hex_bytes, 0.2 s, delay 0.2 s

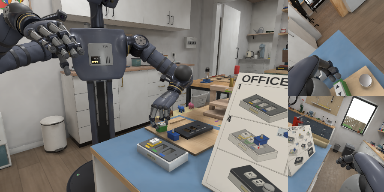R -173 14 428, 49 86 -13, 55 -42 -72, 96, tips 15 -12 123, 21 106 124, 4 106 125, -13 107 122, -28 104 102. L 61 270 668, -2 100 -1, 81 2 59, 41, tips 14 -15 124, 24 -70 125, 7 -73 126, -9 -40 60, -21 -39 55. Base. Camera 315, 0 23 97, 100 2 0

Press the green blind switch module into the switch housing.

8008008008008008000008008008008008008008008008008008008008008008007F78097F37FD80181D8CE7FE7D28008007DB8008007E780080180081A7FE801815800800800
